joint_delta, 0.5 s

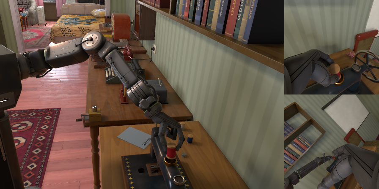R joints 42 37 -11 143 -114 62 -71, 407 -38 485, -3 100 -4, 100 3 -4, 81, tips 13 -10 103, 18 89 104, 3 90 105, -11 90 102, -24 88 86. L joints -60 145 33 67 87 -25 104, 751 347 282, 45 -40 -80, -67 -74 -1, 20, tips 13 -22 104, 20 -55 105, 5 -54 105, -9 -36 47, -18 -35 43. Torso joints 705. Camera 1065 -145 741, -61 66 -44, 72 69 5

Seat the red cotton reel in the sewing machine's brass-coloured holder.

L498502504496508493489485t501484495i498508498m500506498r500501501l500500500
